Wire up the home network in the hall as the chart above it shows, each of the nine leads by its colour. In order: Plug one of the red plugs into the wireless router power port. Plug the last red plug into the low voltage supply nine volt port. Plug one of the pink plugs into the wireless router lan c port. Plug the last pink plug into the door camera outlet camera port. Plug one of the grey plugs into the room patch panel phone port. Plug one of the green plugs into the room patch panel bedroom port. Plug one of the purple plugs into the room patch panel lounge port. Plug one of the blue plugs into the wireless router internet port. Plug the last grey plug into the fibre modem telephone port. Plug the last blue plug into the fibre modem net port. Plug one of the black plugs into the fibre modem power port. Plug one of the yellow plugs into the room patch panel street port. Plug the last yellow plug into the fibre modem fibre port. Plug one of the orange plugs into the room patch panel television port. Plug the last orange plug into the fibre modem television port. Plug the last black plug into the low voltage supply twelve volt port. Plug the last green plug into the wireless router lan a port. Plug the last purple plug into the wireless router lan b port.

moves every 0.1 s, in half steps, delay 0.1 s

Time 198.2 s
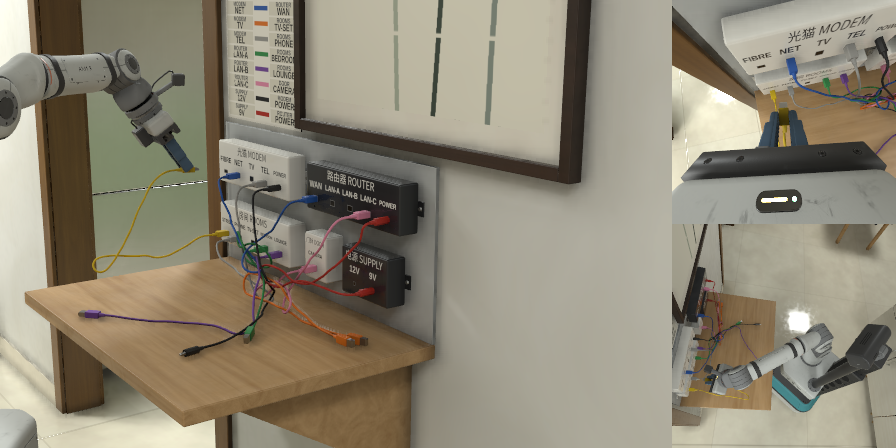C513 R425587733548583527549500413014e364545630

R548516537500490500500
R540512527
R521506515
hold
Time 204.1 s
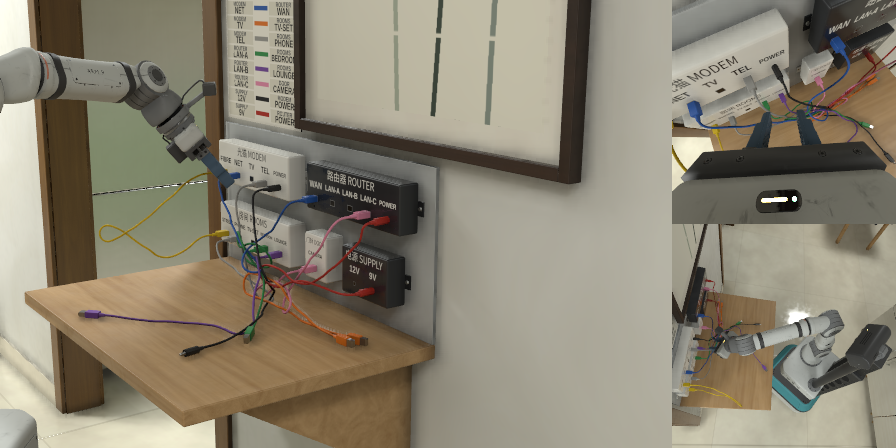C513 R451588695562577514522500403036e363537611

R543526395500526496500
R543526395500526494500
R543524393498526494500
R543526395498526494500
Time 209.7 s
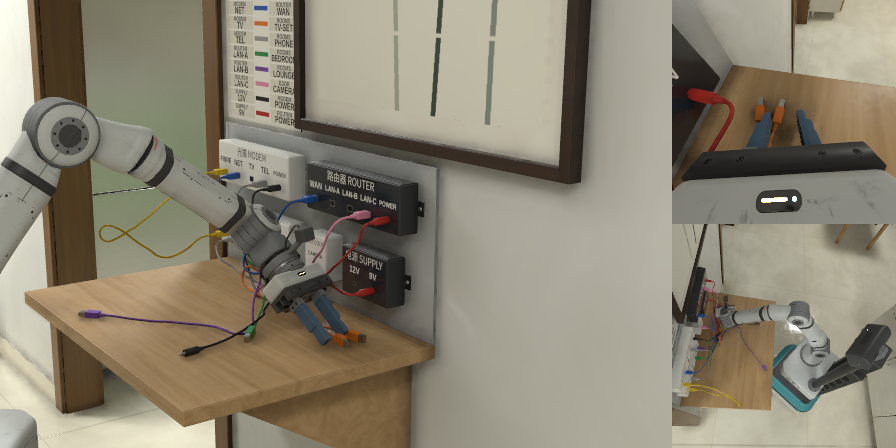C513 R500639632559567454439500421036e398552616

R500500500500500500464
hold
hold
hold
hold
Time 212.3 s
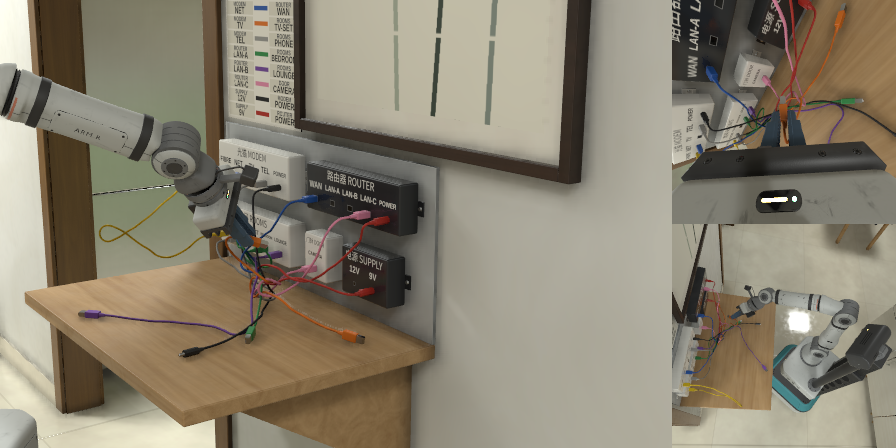C513 R461603655537571560492566426010e356533589

R430500607548470497500
R438502610548476497500
R440504610548484497500
R442504608548490499500
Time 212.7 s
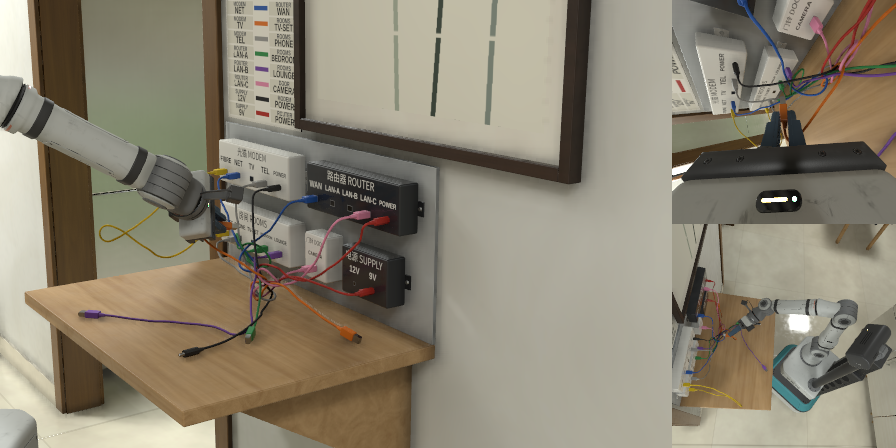C513 R447602676524545586507587452010e358533590

R452510609548496505500
R466518608545500509500
R489532599541502511500
R506540589535504510500
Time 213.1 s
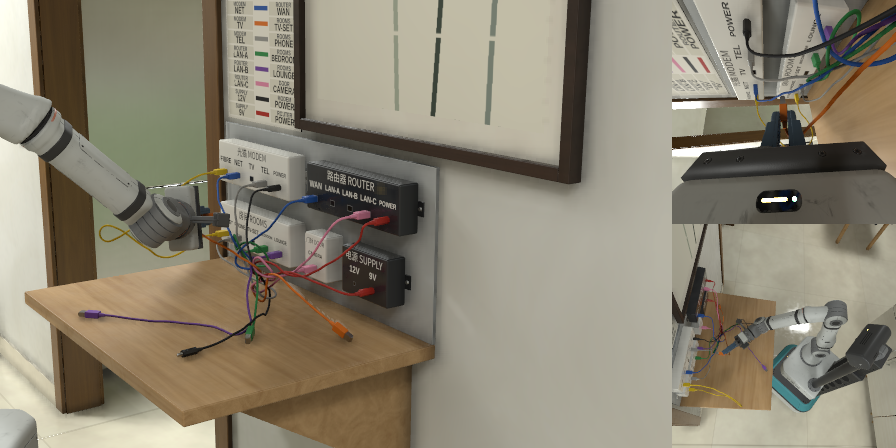C513 R438603698520515597506598483010e367536600

R521548576521504509500
R524550564510502505500
R529550550
R531554538
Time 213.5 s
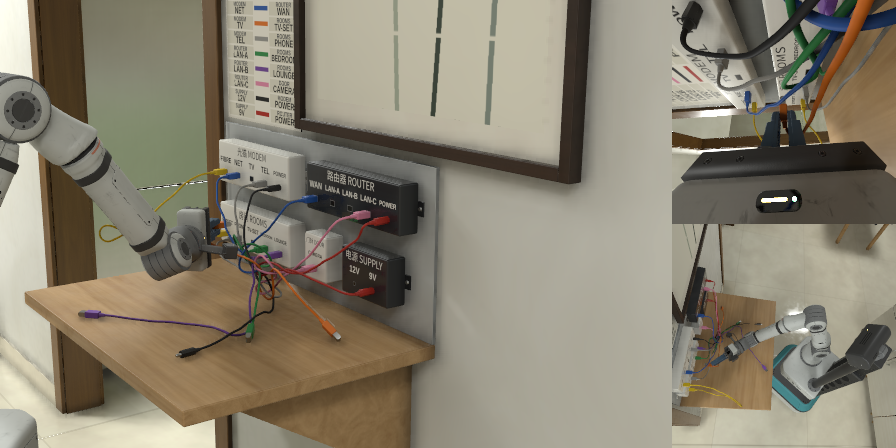C513 R441613714523500597500600500010e381543615

R528550528
R521542519
R511524511
hold
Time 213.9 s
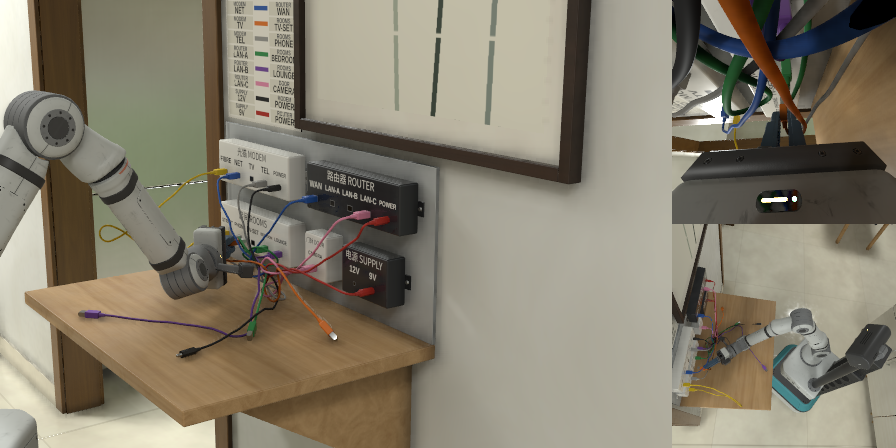C513 R447623720523500597500600500010e390551624

hold
hold
hold
hold
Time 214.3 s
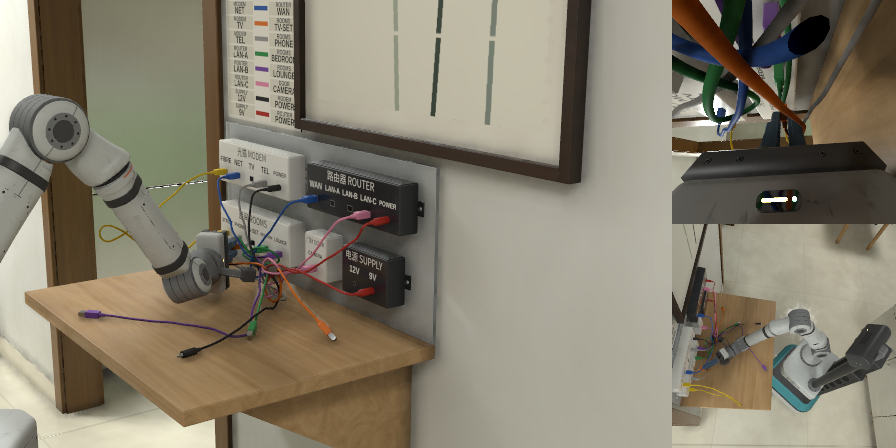C513 R448624721523500597500600500010e391552624

R502498502500494500500
R506498504500488502500
R508498505500484502500
R506498504500484502500
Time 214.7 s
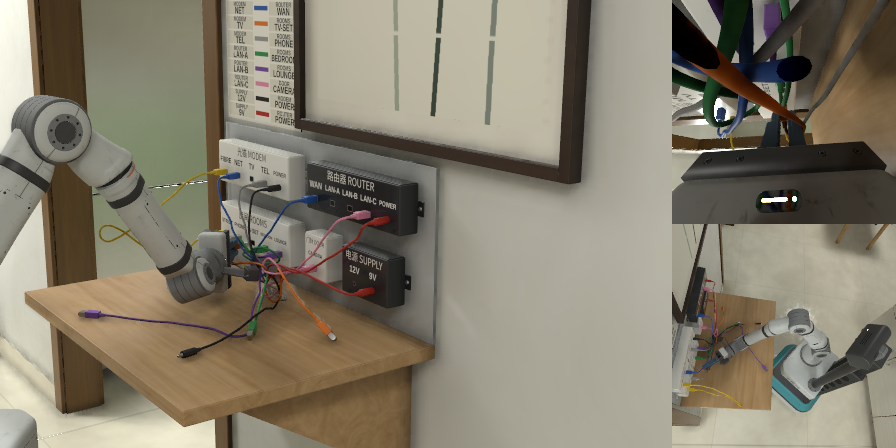C513 R448624721519500598500600500010e392552624

R506500504502486500500
R510500505
R510500507500498500500
R507498509
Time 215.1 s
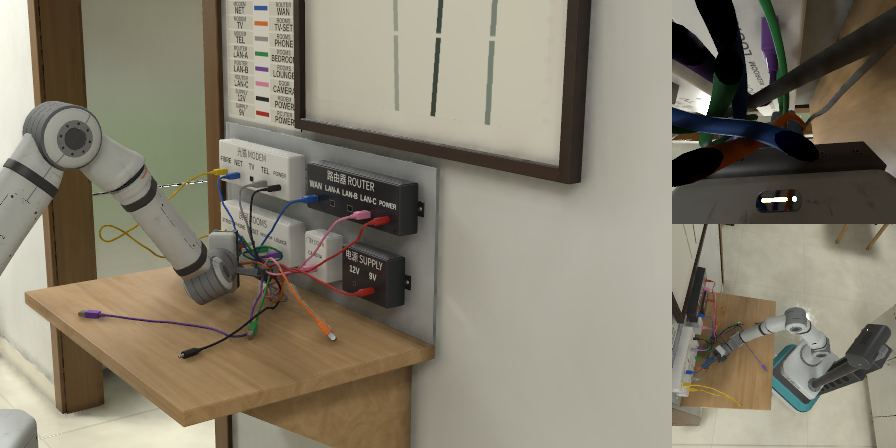C513 R450624722510499599499600501010e396554624

R507500509
R510502507
R510500507
R509500509
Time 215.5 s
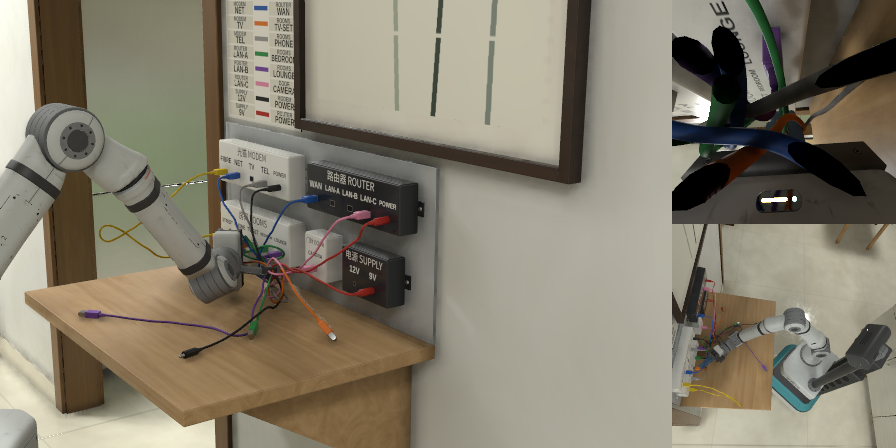C513 R451624723510500599500600500010e397555625

R509500509
R509500509
R513498511
R515498511
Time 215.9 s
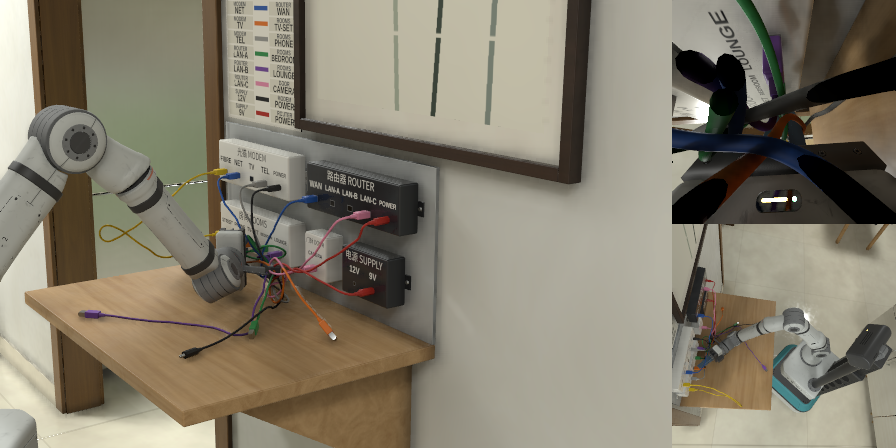C513 R453624724510500600500600500010e398556625

R515500513
R515500513
R519500515
R521500517
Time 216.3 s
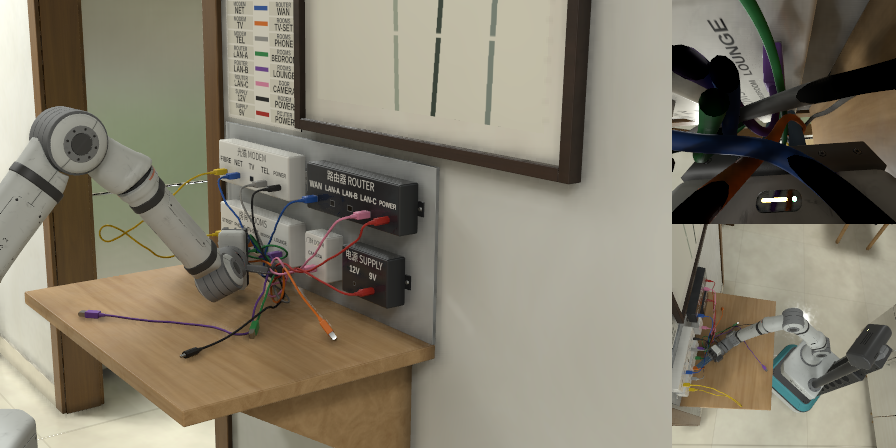C513 R453624725509500600499600500010e398557626

R502502502500502500500
hold
hold
hold
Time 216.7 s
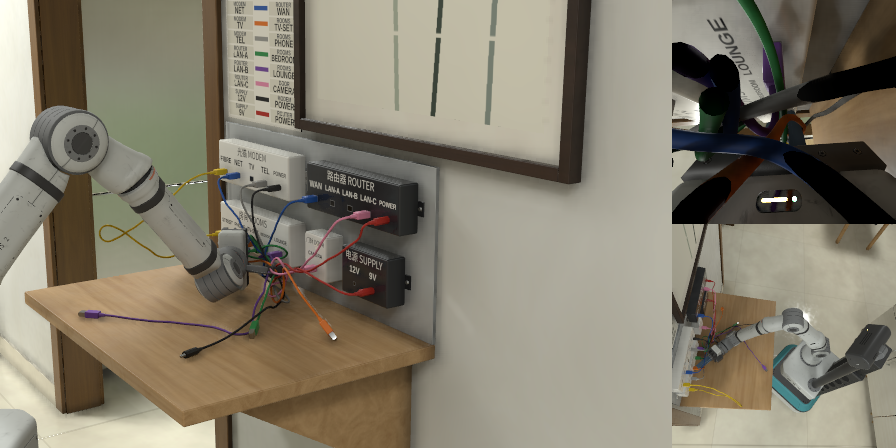C513 R453624725510500600500600500010e398556626

hold
hold
R500500502
R498500500
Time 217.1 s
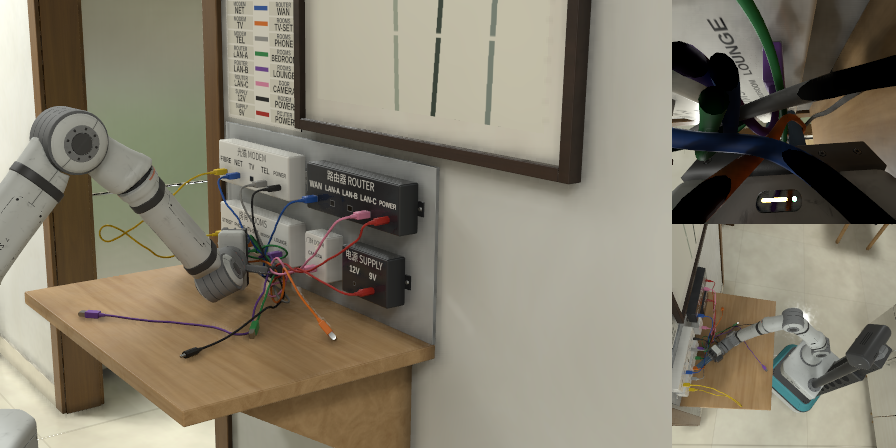C513 R453624725510500600500600500010e398556626

hold
hold
R498500498502500500512
hold
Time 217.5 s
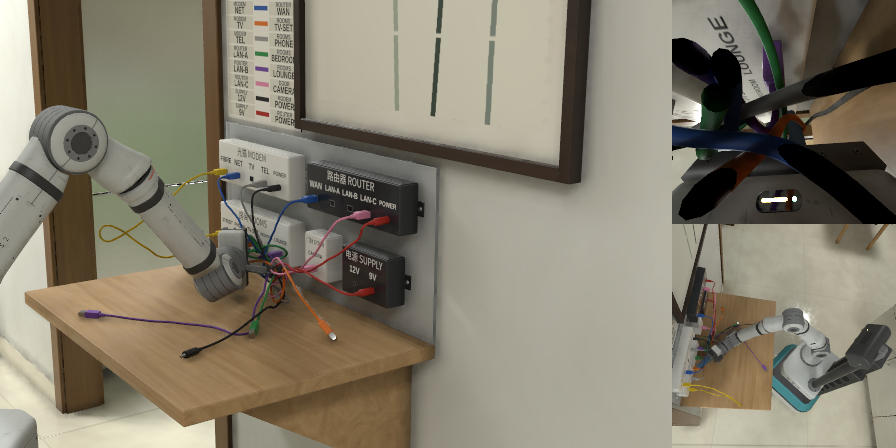C513 R453624725510500599500600500010e398556626

hold
hold
R500502502
hold
hold
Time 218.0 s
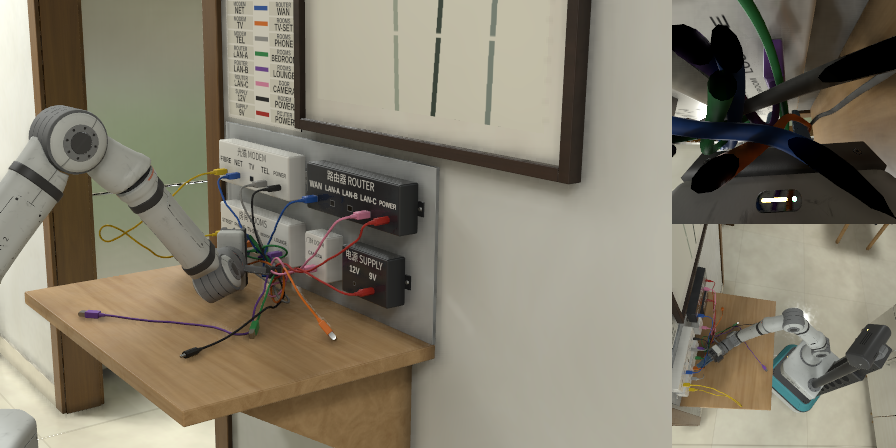C513 R453623724511499599500600501022e398556626

hold
R497498482
R495492462
R494482445
R492472437
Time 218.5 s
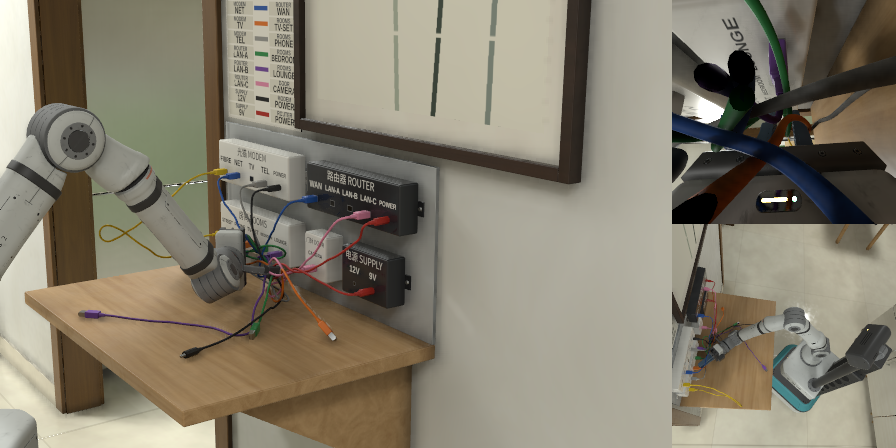C513 R453622721510499599500600501022e397555624

R486458435496500500500
R482450437492500495500
R482454435481502489500
R489462429467504484500
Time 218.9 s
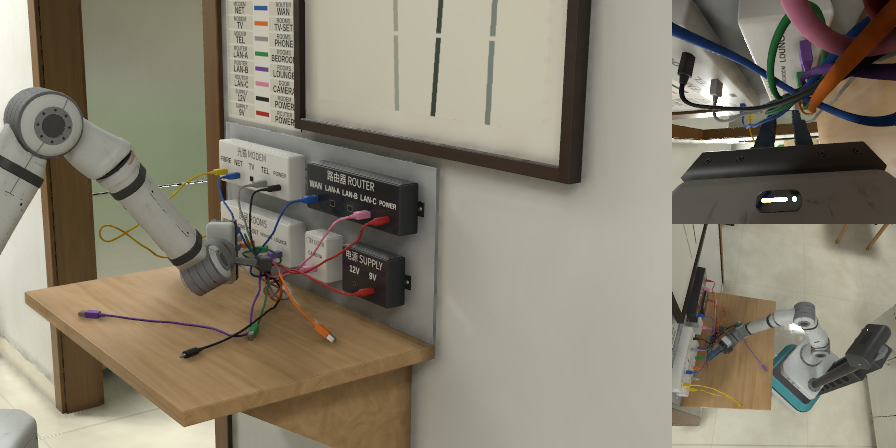C513 R450615708511501599501600498022e390547614

R498470416455508483500
R507478404447510486500
R516484391440516492500
R520486385438522496500
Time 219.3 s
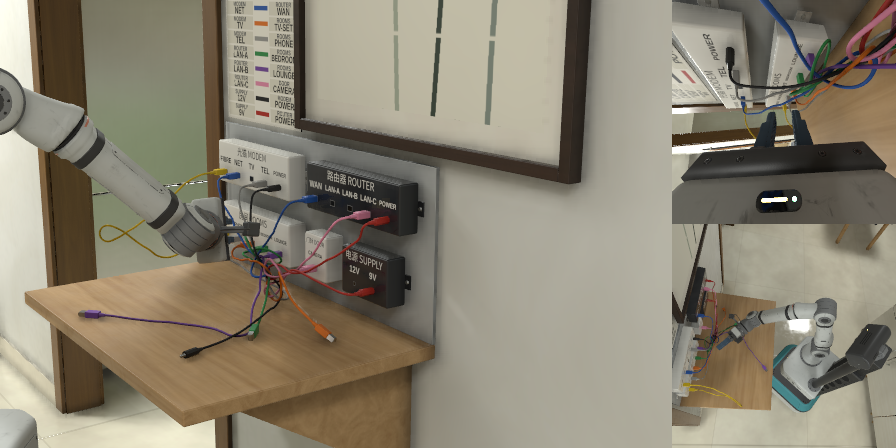C513 R449609691517529594510595469022e373537600

R524488387442526500500
R523490395448530504500
R533498402449534507500
R545508407449536509500
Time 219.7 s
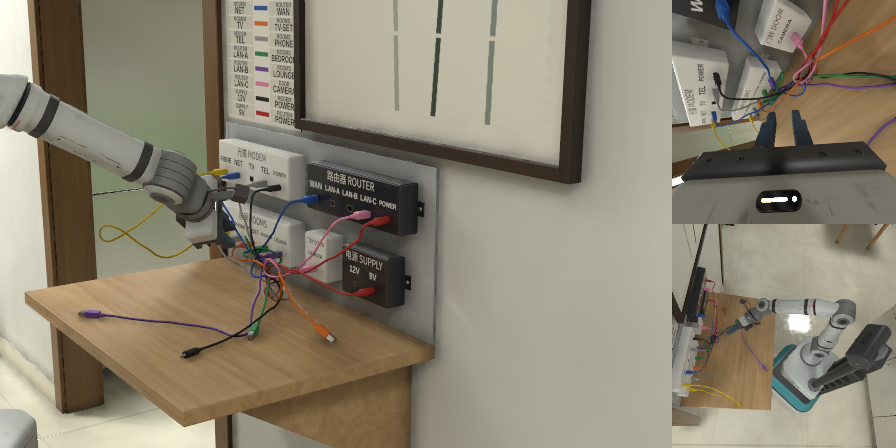C513 R453606668531563571502574433022e357533590

R560520410447540508500
R570530415445544510500
R574534421445546510500
R573536427447546508500
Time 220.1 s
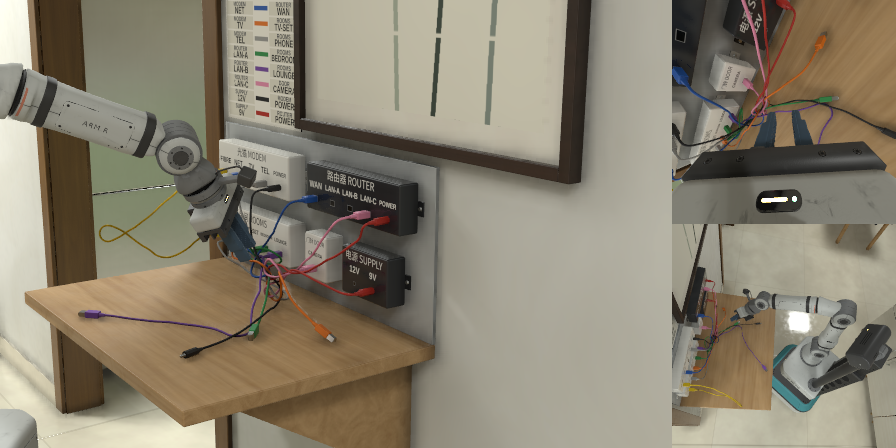C513 R464609649541585533478545414022e359534591

R567532432451542509500
R556528440457538509500
R550524447463532509500
R539520459473522508500
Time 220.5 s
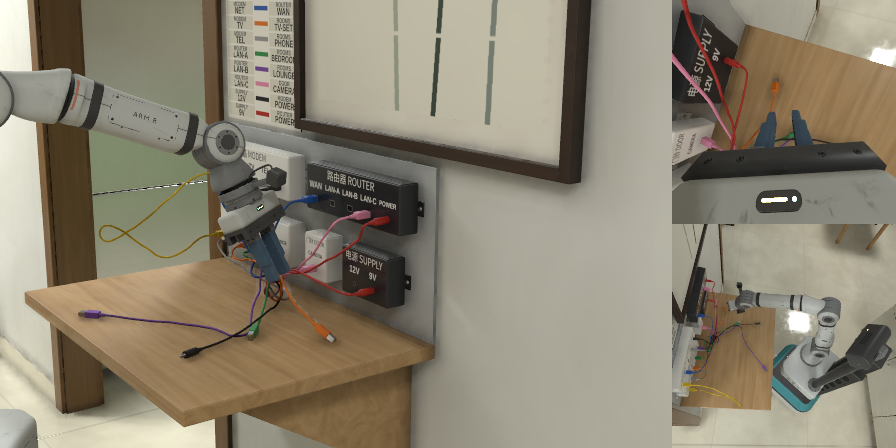C513 R478615635539591491450513414022e375538599

R530516470483512507500
R515510483
R504504494
hold
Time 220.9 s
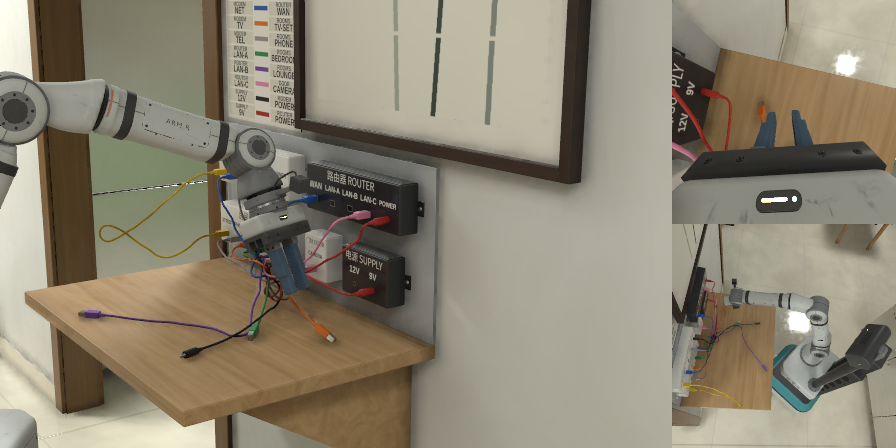C513 R485618628533591475441500419022e384541603

hold
R511512513502488504511
R520524525505474508500
R528534532507468513500
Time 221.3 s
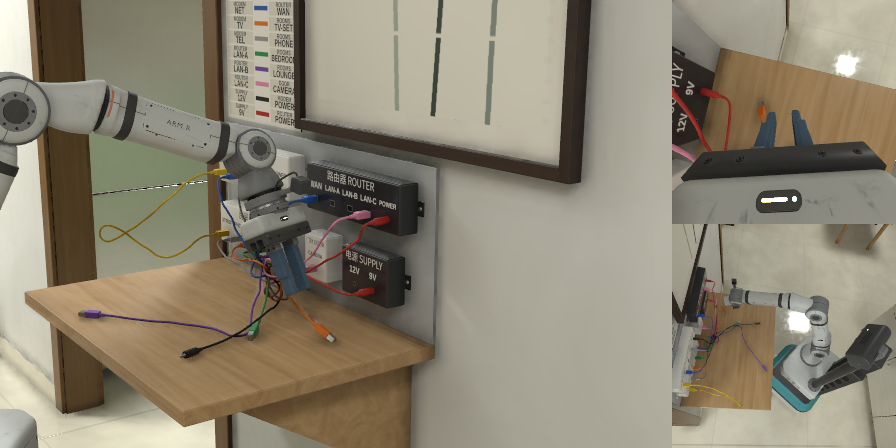C513 R485619629534591476443499418022e385542603

R526534530507466513500
R526536526507464515500
R523540520505466514500
R521544513503476510500
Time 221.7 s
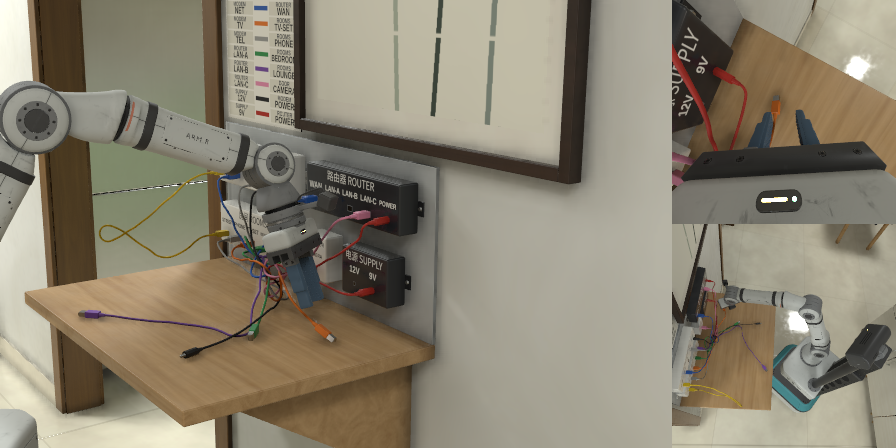C513 R491626635529595489465499406033e392546605

R516548507502486504500
R510542501
R504530498
R500516500
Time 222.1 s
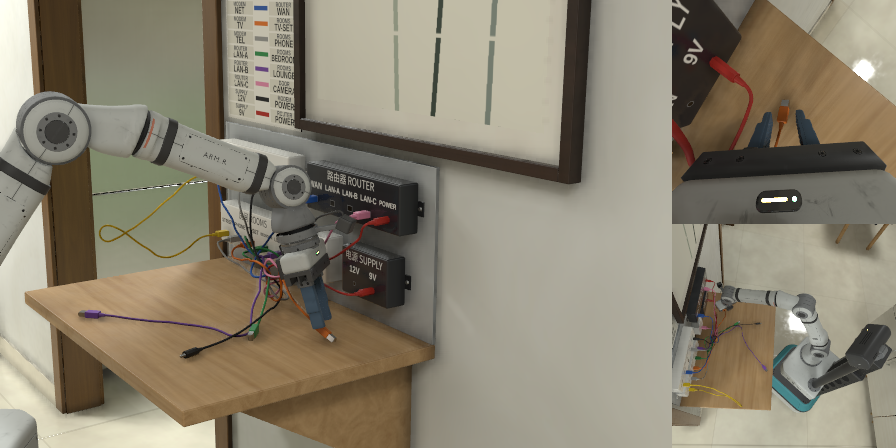C513 R494636637525597494477500403033e398549606

hold
R498500500
hold
R500500500500500500467
hold
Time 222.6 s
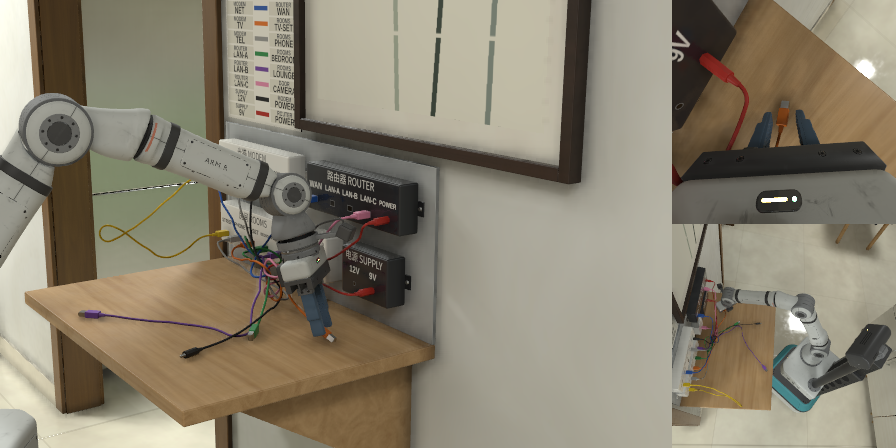C513 R494638637525597494477500403033e399550606

hold
hold
hold
hold
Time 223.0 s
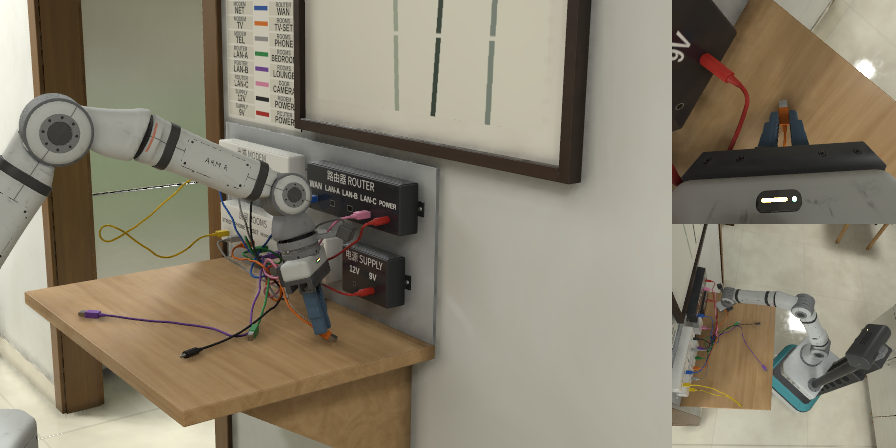C513 R494638637525597494477500403014e399550606

R496498498
R481492491
R461480481
R445462482500496498500
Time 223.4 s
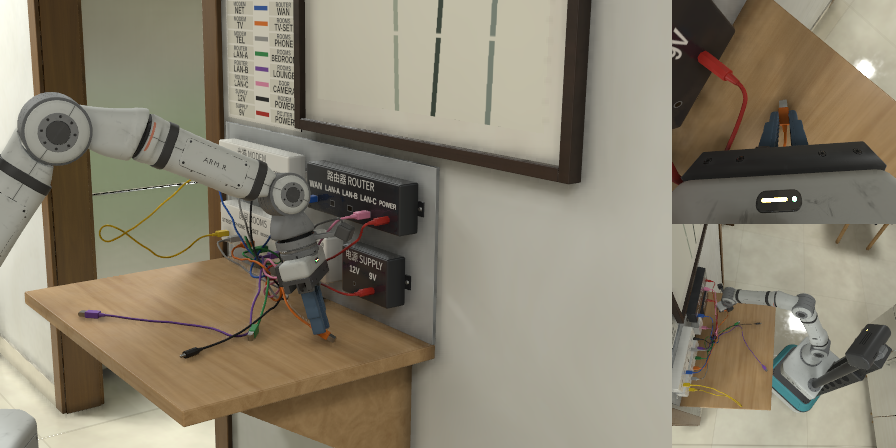C513 R493637636525597494477500403014e397549606

R437446490498490494500
R431430505499484490500
R431418519499478488500
R431416535497474486500
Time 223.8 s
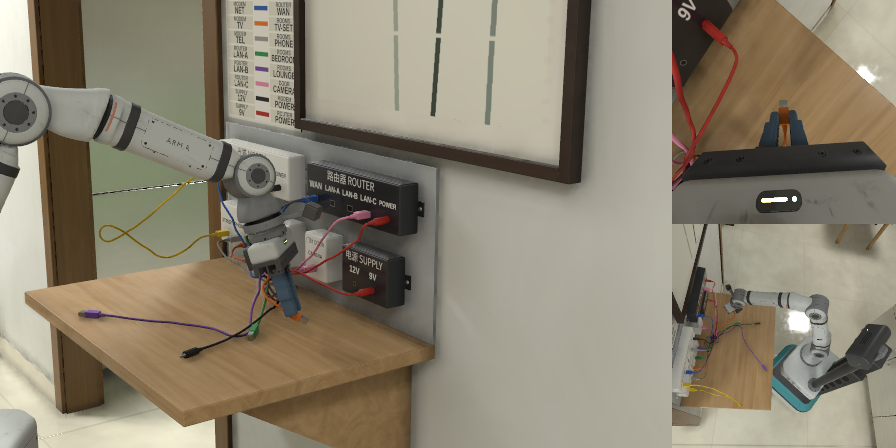C513 R481627634530595495483500401014e383540601

R434422552497474484500
R437430568499474484500
R441436576501474486500
R442440582503474486500
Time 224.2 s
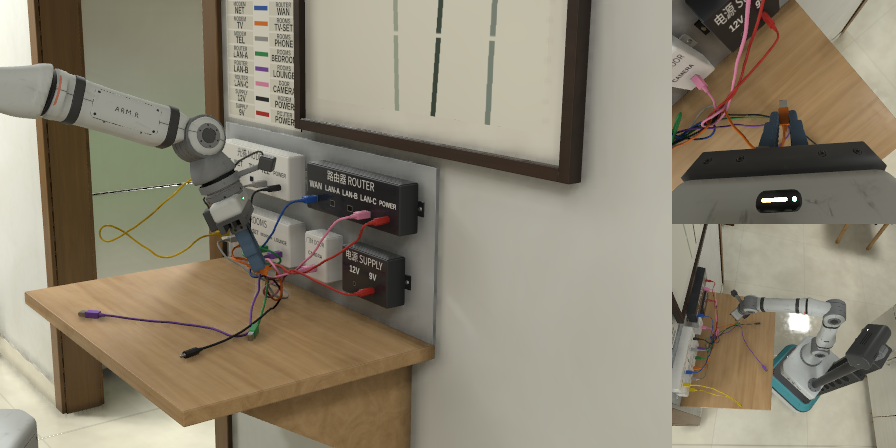C513 R467611644541591500502499400014e365535597

R442440584503474484500
R444442588503474484500
R447446593505474484500
R457456601505474486500
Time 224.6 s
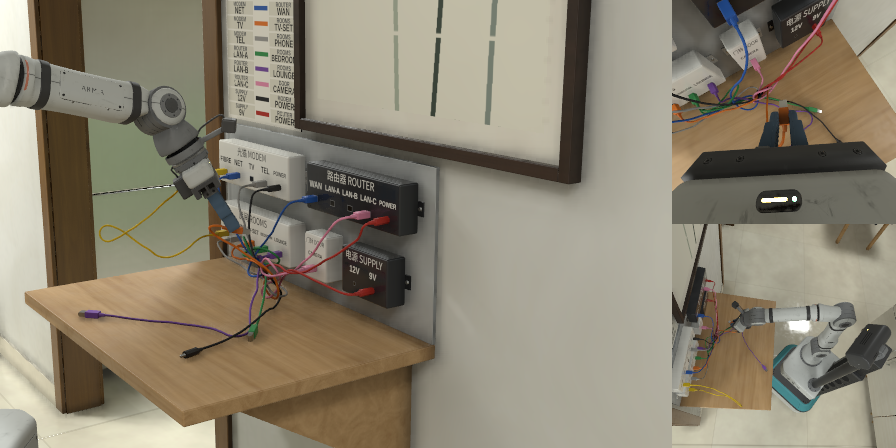C513 R455598661550586510520499402014e357533594

R464462608505474484500
R472470614507474484500
R478476617509474487500
R482480613509476487500
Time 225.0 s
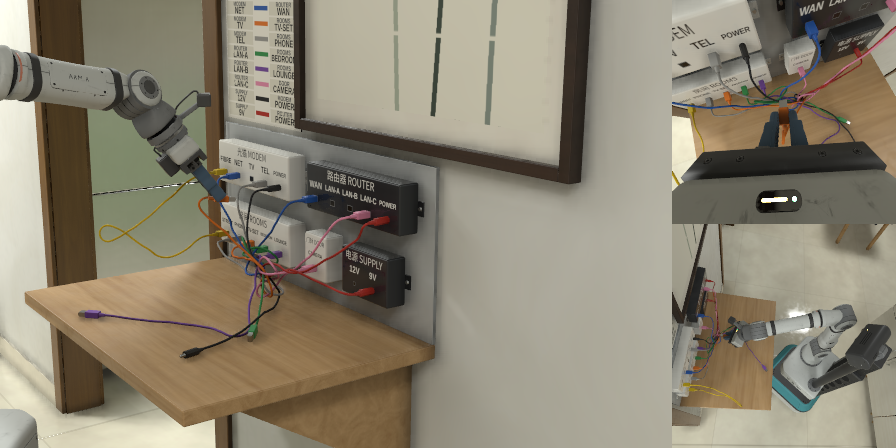C513 R447590683557579523538500407014e356534597

R485484607507478488500
R490486594507480488500
R498494584507482490500
R509506575506486494500
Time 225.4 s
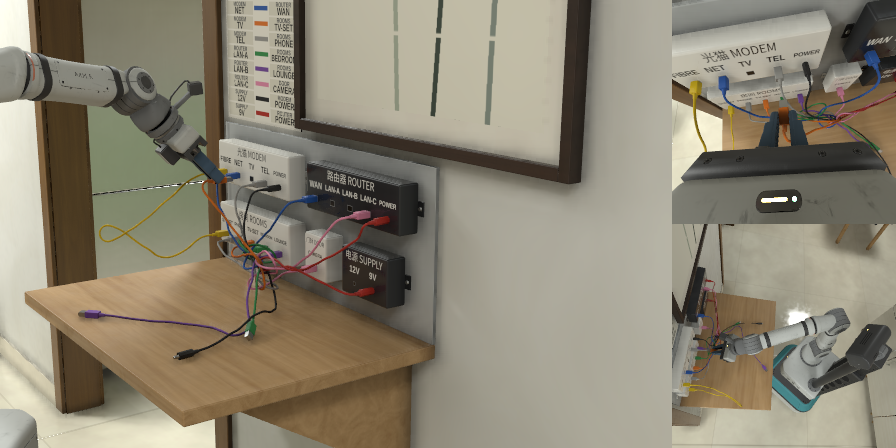C513 R444587705559573535552500414014e360536606

R517514567504492496500
R522520554502496498500
R523518538
R517512519
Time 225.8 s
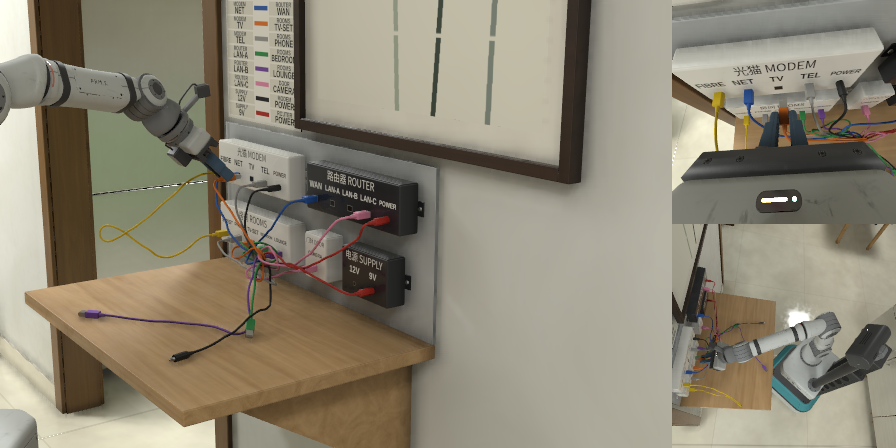C513 R447589719558570541558500418014e365539615

hold
hold
hold
hold
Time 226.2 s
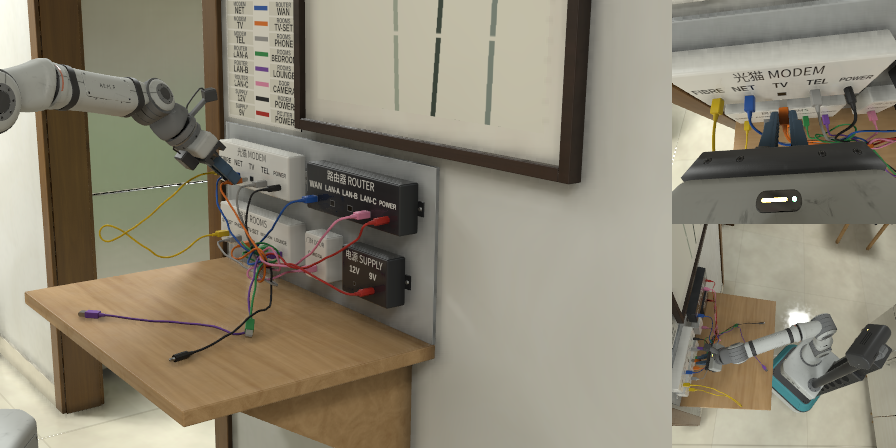C513 R449591722558570542558500418014e367540618

R502498502500500504500
R506498506497498510500
R507500509497496510500
R507500509
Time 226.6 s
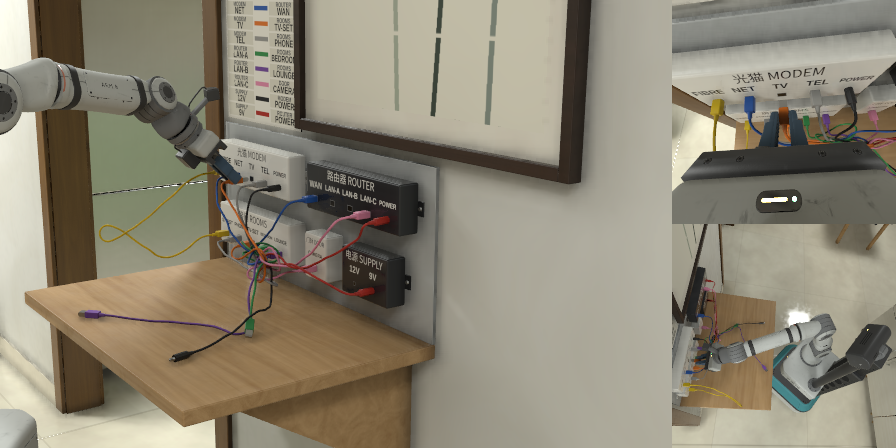C513 R450591722556572541558502419014e368541619

R508498507
R510500507
R510500507
R508498505
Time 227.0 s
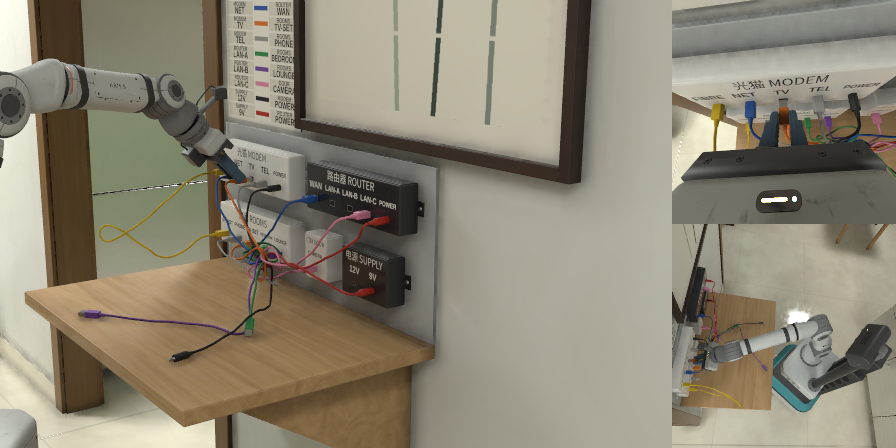C513 R452591724554573542559502420014e370542621

R508498507
R510498507
R511498509
R511498509
